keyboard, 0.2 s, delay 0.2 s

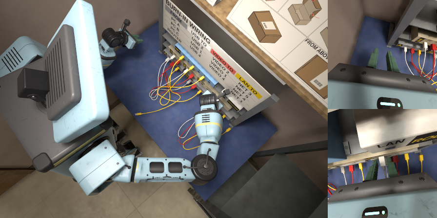R 282 1028 347, 38 87 31, 65 -1 -76, 26. L -139 982 702, 54 70 47, 65 1 -76, 24. Base. Camera 1166, 0 96 28, 100 0 0

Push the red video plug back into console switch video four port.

R> a10 r7 s8 x1
